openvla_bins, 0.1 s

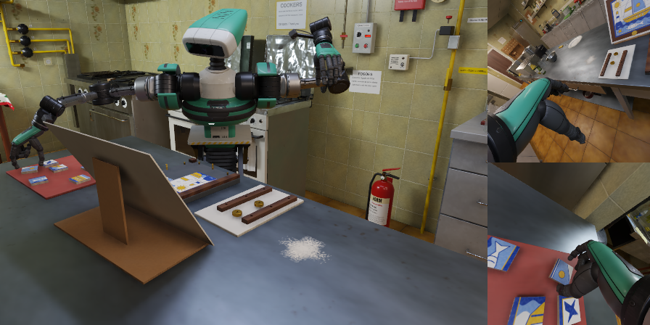R -761 5 1293, 0 95 32, -90 14 -41, 39, tips 15 10 125, 15 83 126, 7 44 74, -10 40 66, -21 39 60. L 265 -272 1236, 2 98 18, -3 -18 98, 96, tips 15 12 123, 21 -106 124, 4 -106 125, -13 -107 122, -28 -104 102. Base. Camera 468, -1 -94 -34

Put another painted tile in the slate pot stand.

128 132 129 128 128 128 90 128 129 128 128 126 128 128 128 128 128 128 128 128 128 128 128 128 128 128 128 128 255 128 128 128 128 128 128 128 128 128 128 128 128 128 128 128 128 128 128
